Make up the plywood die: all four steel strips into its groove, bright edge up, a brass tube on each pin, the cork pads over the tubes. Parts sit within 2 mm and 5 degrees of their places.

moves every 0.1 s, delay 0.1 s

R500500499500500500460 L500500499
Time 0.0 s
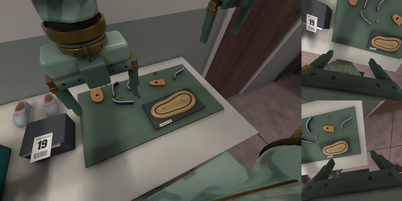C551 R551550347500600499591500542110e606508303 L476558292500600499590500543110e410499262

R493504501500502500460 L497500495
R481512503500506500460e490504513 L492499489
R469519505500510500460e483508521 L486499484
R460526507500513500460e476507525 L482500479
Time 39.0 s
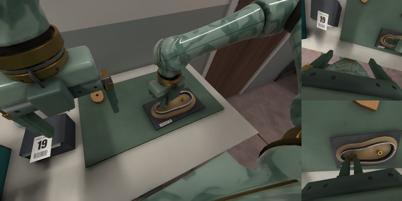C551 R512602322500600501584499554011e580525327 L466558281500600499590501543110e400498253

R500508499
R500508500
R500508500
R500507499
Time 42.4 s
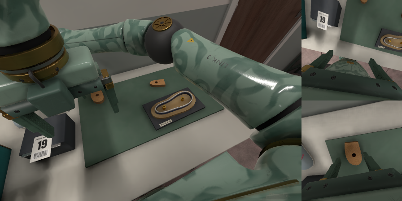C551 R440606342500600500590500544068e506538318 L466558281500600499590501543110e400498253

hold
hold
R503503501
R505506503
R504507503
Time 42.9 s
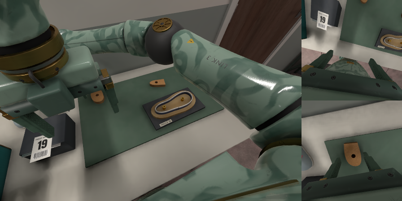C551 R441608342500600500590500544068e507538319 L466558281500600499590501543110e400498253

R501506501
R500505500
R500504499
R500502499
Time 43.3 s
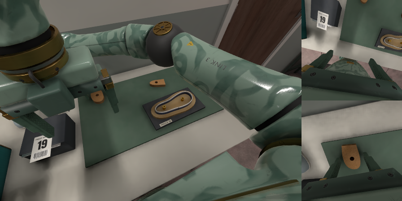C551 R441610343500600500590500544068e507540319 L466558281500600499590501543110e400498253

hold
hold
R500500500500499500476
hold
R500499499500500500500
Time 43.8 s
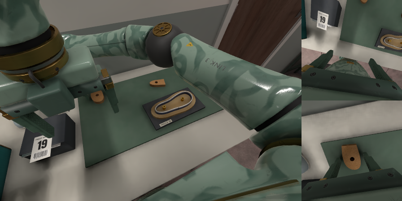C551 R441611343500600500589500545051e507540318 L466558281500600499590501543110e400498253

hold
R501499500
R501500500500500500492
hold
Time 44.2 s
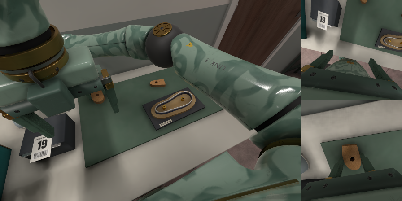C551 R441611343500600500589500545049e507540319 L466558281500600499590501543110e400498253

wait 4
R500499499
hold
hold
hold
R501486499e501488501
R504474499500498500500
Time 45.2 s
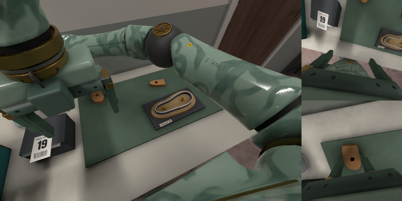C551 R441609342500600500589500545049e507538319 L466558281500600499590501543110e400498253

R519471497500491500500
R535475495500482500500
R546483495499476499500
R551492495499474499500
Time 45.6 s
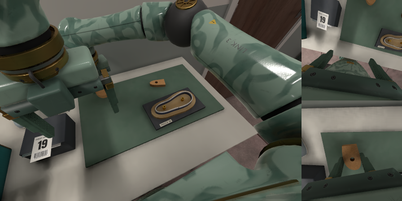C551 R454598341500600501576500565049e523529327 L466558281500600499590500543110e399498253

R552497494499473499500
R552498494500472499500
R552498494500472499500
R553498494499472499500
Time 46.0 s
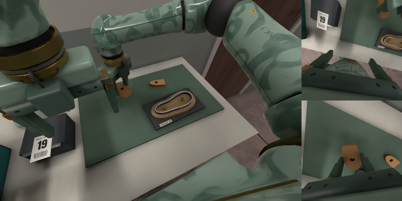C551 R476597338500600501544499590049e546528333 L466558281500600499590500543110e400498253

R553499494499472498500
R552499494500472499500
R552499494500472499500
R553499494500472499500
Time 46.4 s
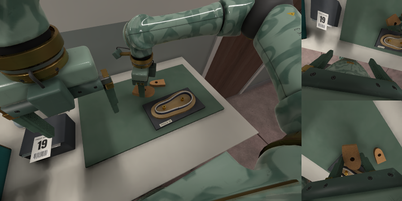C551 R498596335500600501504499600049e569531331 L466558281500600499590500543110e400498253

R552499494499472499500
R552500494499473499500
R550501494500474499500
R545502495500476499500
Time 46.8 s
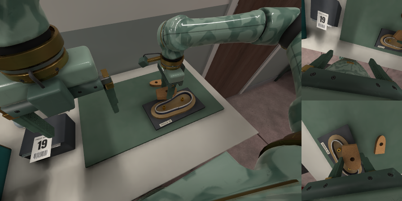C551 R520596332500600501464499593049e591535324 L466558281500600499590500543110e400498253

R536506496500481499500
R526508497500486499500
R514505498500492499500
hold
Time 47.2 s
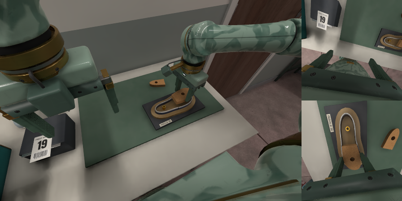C551 R531599331500600501445500583049e601538317 L466558281500600499590501543110e399498253

R500500499
hold
hold
hold
R500503500
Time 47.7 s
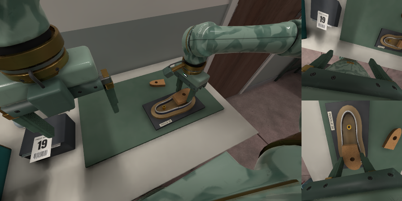C551 R532599331501600501445500583049e601538317 L466558281500600499590501543110e400498253

R501507501
R501508501
R500506500
R500503499
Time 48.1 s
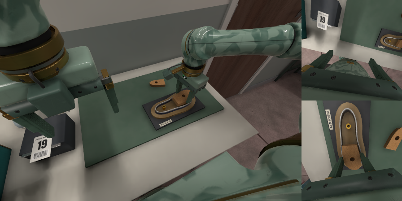C551 R532602331501600500445500583049e601539317 L466558281500600499590501543110e400498253

hold
hold
hold
R500501501
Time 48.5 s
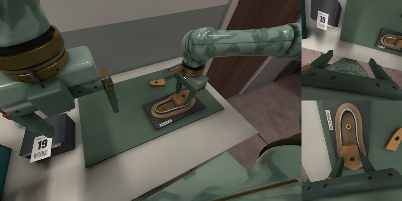C551 R532602331500600501445500583049e601539317 L466558281500600499590501543110e400498254

R499500502
R499500501
R499500499
R500500497
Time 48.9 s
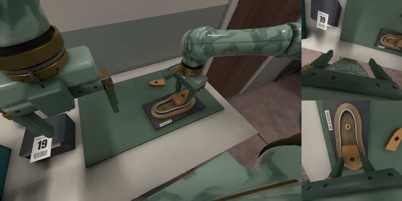C551 R531602331501600500445500583049e601539317 L466558281500600499590501543110e400498253

R501500497
R502499498
R502499499
R502499500
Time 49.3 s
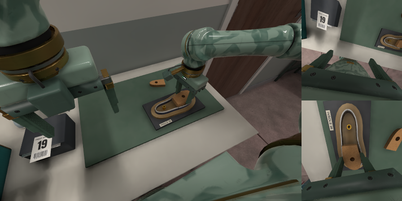C551 R532602331501600501445500583049e601539317 L466558281500600499590501543110e400498253

R502500501
R501500502
R500500502
R499499501
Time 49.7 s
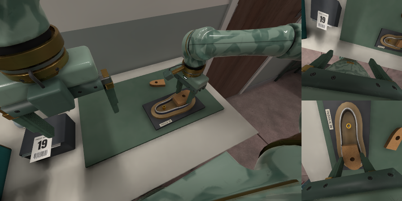C551 R532602331501600500445500583049e602539317 L466558281500600499590501543110e400498253

R498500501
R499501499
R500502498
R501501498
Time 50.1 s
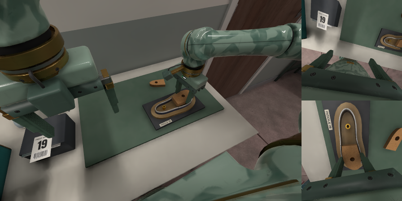C551 R532602331501600501445500583049e601539317 L466558281500600499590501543110e400498253

hold
hold
hold
R500502500
R500504500
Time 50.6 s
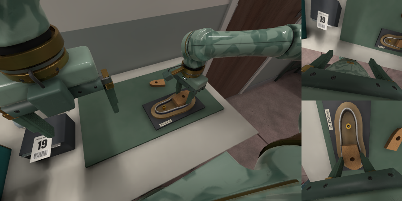C551 R532602331501600501445500583049e601539317 L466558281500600499590501543110e400498253

R500504499
R500502499500501500510
R500501500500501500508
R500500500500500500500
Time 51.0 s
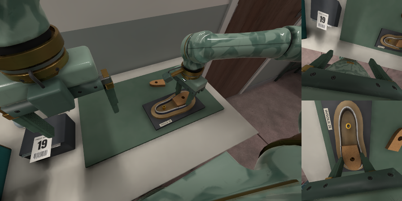C551 R532604331501600500445500584059e601540317 L466558281500600499590501543110e400498253

hold
R500498500
R499489501
R496480504500502500500e498488502
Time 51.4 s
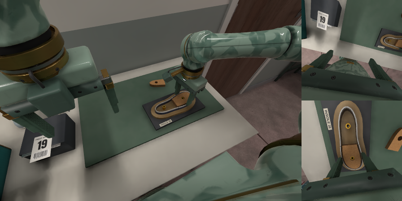C551 R532602331501600500445500584057e601539317 L466558281500600499590501543110e400498253

R486481515500508500500
R475486528500514500495
R470493534500516500500
R469497535500516501500
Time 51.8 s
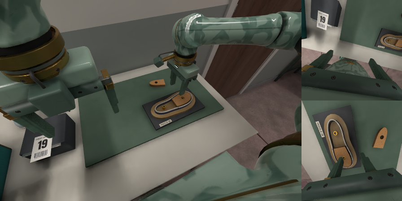C551 R523596342501600500460501592052e591535324 L466559281500600499590501543110e400498253

R470501534500516501500
R472504532501516501500
R475511528501514500500
R480517523501511500500
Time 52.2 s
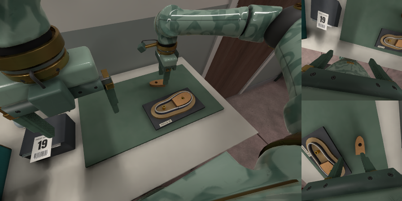C551 R511599356501600499483501598052e577535330 L466559281500600499590501543110e400498254

R487521515501507501500
R494520508501504501500
R498512502
R500504500
